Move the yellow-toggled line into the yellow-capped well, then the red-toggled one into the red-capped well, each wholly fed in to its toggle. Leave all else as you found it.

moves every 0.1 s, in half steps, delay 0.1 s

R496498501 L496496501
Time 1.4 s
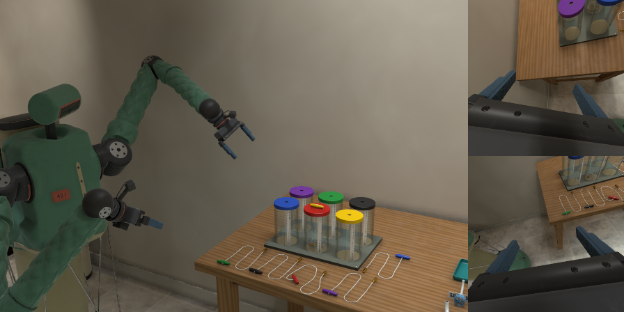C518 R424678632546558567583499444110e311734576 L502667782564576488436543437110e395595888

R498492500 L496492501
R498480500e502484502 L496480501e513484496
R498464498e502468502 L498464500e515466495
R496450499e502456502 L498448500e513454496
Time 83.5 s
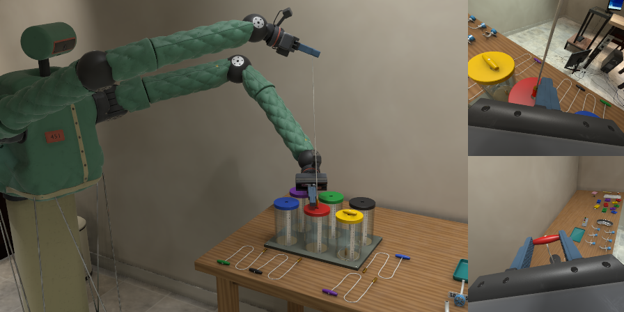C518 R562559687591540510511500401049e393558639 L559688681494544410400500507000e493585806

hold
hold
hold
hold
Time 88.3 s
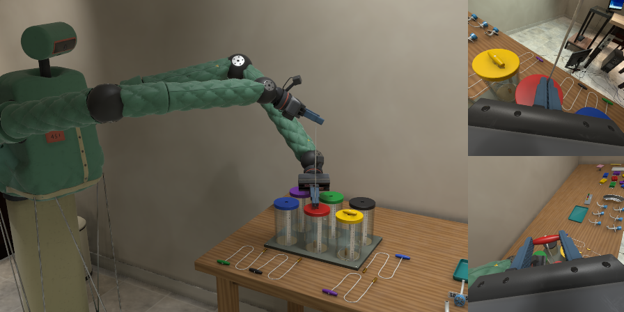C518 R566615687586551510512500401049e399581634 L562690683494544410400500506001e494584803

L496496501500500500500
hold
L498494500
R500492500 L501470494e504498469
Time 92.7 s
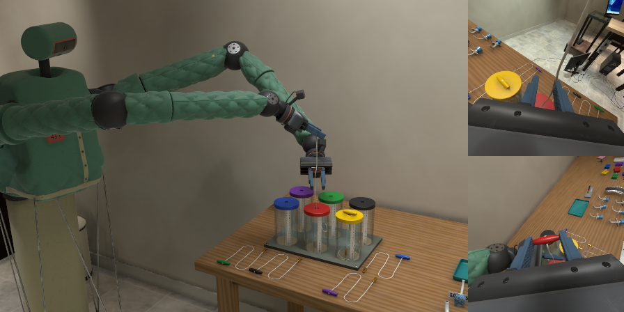C518 R567627687584554509511500401049e401587636 L563672679494544410400500506028e490571800

L498496500500500500472
R496500503500498500500 L498498500
R494514503498494500500 L498512502
R492530501498488502500 L496530503
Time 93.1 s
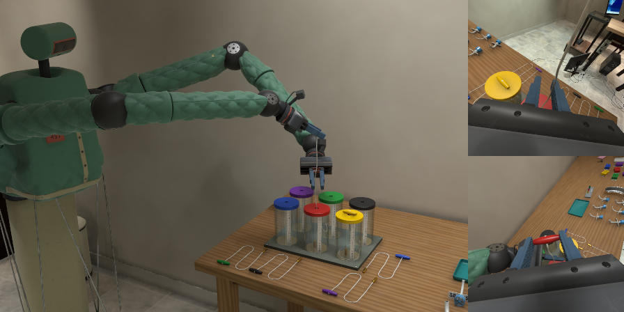C518 R568628687584554510512500401049e401588636 L563673679494544410400500506001e491572800

R494544501500486502500 L496546503
R496554501501486504500 L496552503
R496550501 L496550503e518550464
R492544501498498502500 L496544503
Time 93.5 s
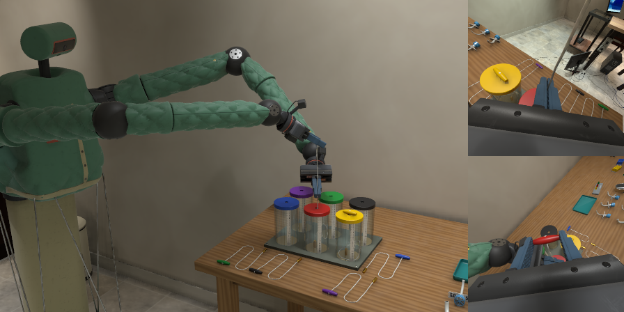C518 R568638687581556518521500402049e402597635 L563683680494544410400500506001e493579798

R491528504498500502500 L496528499
R492516503 L494516501500498500531
R494502501 L496502501
hold
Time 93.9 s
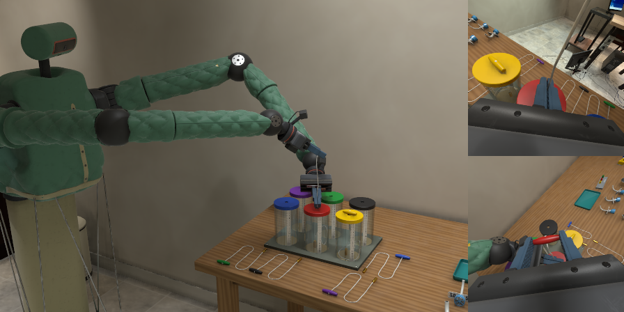C518 R567645687580557518522500402049e402600635 L563689680495544410400500506013e494582798

R494496499
L496492503
R494490501 L498464509
R494482501 L498432513500500500496
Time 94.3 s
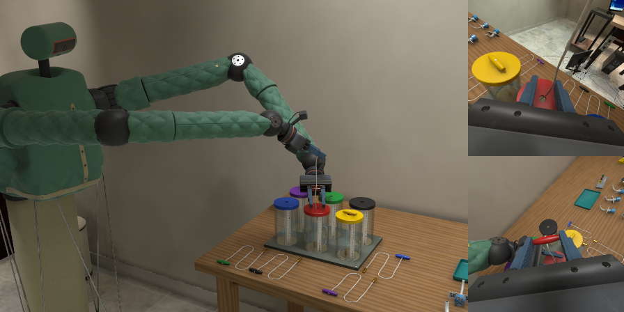C518 R567645687580557518522500402049e402600635 L563689680495544410400500506032e494581799

L498412511e492462489
L497416505
L496448499
L498480498
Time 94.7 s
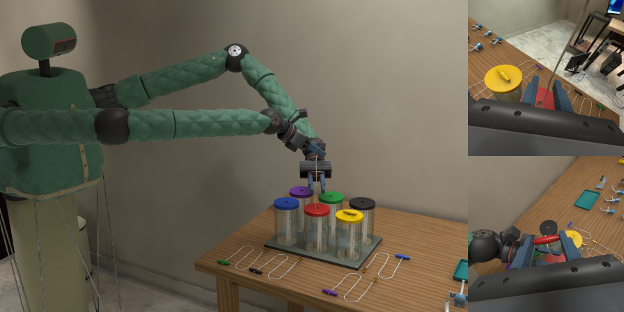C518 R567643687580557518522500402049e402599635 L563673682495544410400500506028e490571801

hold
L500498500500500500472
hold
hold
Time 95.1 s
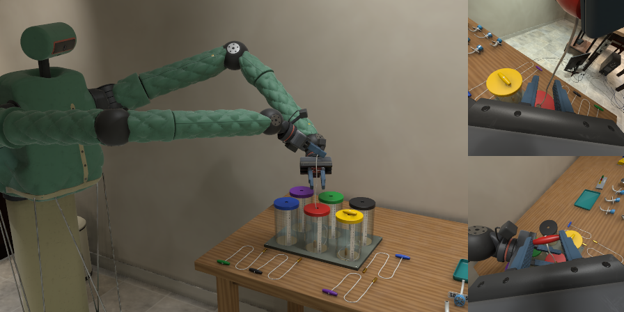C518 R568644687580557518522500402049e402599635 L564673682495544410400499506011e490571801

L494492501
R492496499 L494496501
R494512501 L496512501
R496530503498500502500 L498530500
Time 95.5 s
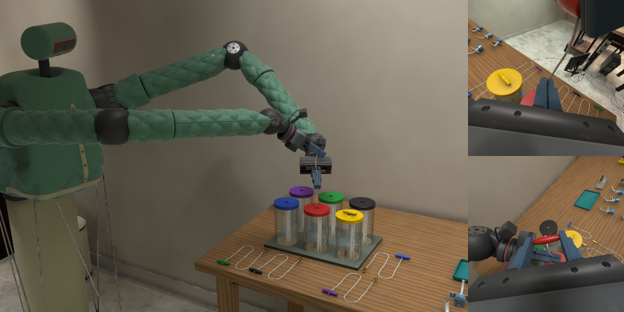C518 R567643687580557518522500402049e402600635 L563673682495544410400500506001e491571801

R496546503 L498546500
R496550501499500504500 L498552502
R494550499 L496550501
R494540499501500504500 L496540501
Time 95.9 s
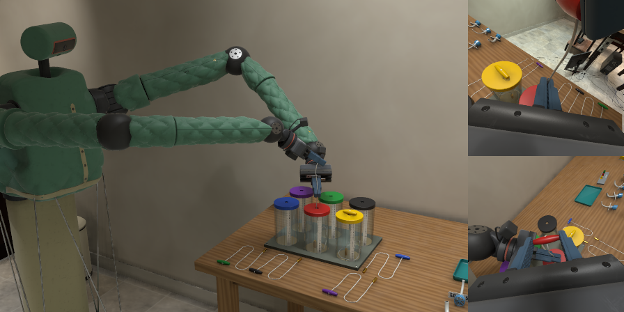C518 R568654687578560517522500402049e403605636 L564684682494544410400499506001e493579800

R492528499 L496526501e514538465
R492516501 L496516503500500498531
R492502501498500500500 L496504501
hold
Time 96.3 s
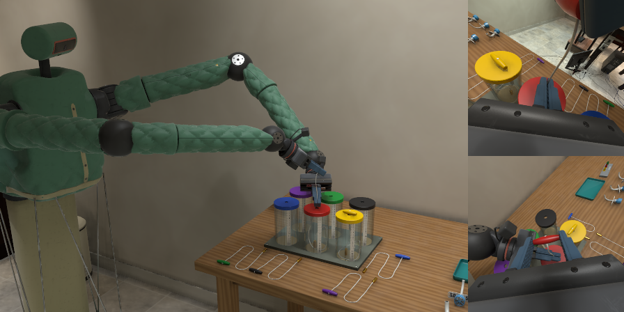C518 R567660687578561518522501402049e404608637 L564690682495544410400500506011e494582799

hold
L496496503502500500520
L498494511
R496496501 L498492523500500500505
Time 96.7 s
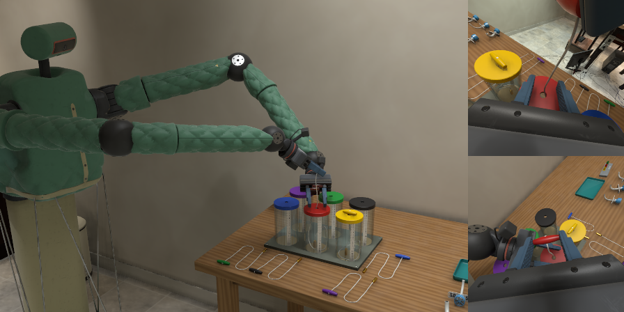C518 R567660687577561517522500402049e404608637 L563690682495544410400500506052e494582799

R494506501 L500488543
R494516503 L501486561500500500505
R494526501 L505486572504502499500
R492532501 L506486578508506499500e498492500
